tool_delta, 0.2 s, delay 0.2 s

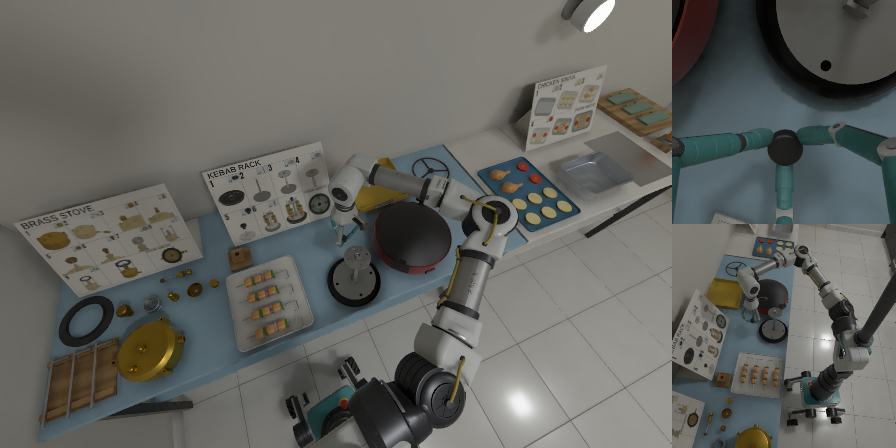R 24 844 472, 0 100 0, -97 0 -25, 22, tips 0 -16 199, 16 9 199, -16 10 200. Base. Camera 930, 0 85 53, 100 0 0

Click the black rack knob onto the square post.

R518515407500500479485t500518494i473486489m526485488
